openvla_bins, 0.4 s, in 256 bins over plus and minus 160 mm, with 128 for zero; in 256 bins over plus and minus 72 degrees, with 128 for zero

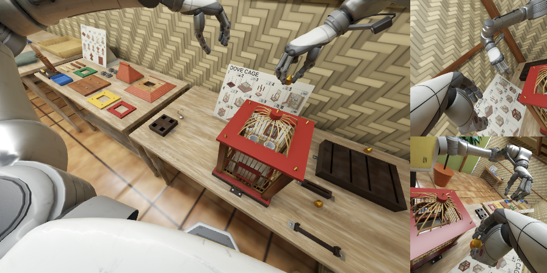R 286 -197 469, 0 64 77, -100 -5 4, 17, tips 16 32 134, 26 65 136, 6 64 135, -11 47 60. L 35 -301 450, 32 50 80, -88 48 4, 42, tips 14 -22 134, 25 -80 135, 7 -80 135, -11 -80 131. Base. Camera 583, 0 -64 -77

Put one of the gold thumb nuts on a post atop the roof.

66 125 111 128 97 91 5 128 128 128 128 128 128 128 128 128 128 128 128 127 128 128 128 128 128 103 128 128 128 128 128 128 128 128 128 128 128 128 128 128 128
